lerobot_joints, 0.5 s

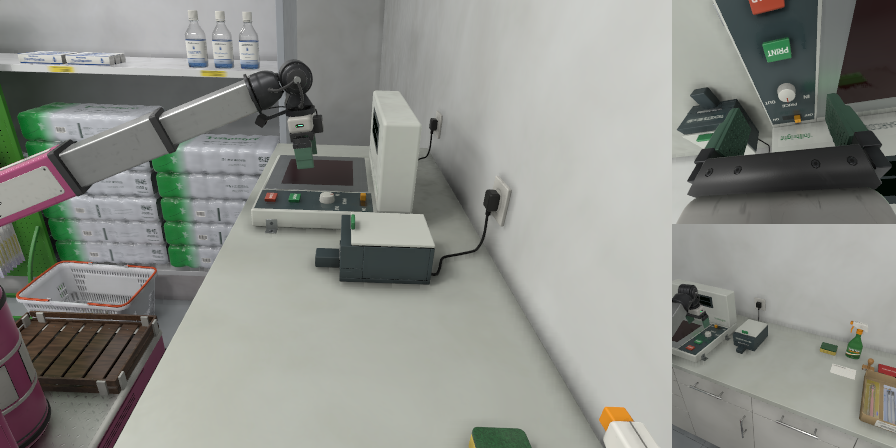R joints 78 111 200 183 -1 -103 12, 120 -869 169, 1 -14 -99, 100 0 1, 94. Camera -863 -957 481, 89 1 -45, 3 -100 2
{"j1.pos": 77.9, "j2.pos": 111.1, "j3.pos": 199.6, "j4.pos": 183.4, "j5.pos": -1.4, "j6.pos": -103.1, "j7.pos": 11.8, "grip.pos": 100}

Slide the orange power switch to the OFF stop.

{"done": true}
